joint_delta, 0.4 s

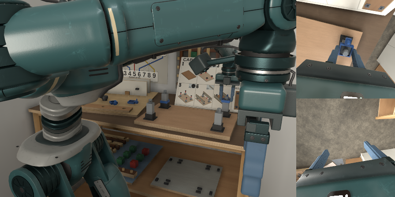R joints 100 48 -90 90 -83 98 -138, 502 -264 273, 0 0 -100, 0 100 0, 110. L joints 98 22 119 62 66 66 8, 405 631 107, 0 0 -100, 100 -7 0, 39. Torso joints 424. Base. Camera 483 -616 462, -35 89 -29, 93 36 0

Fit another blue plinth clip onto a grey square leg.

L478506514487509488502491 B500500500
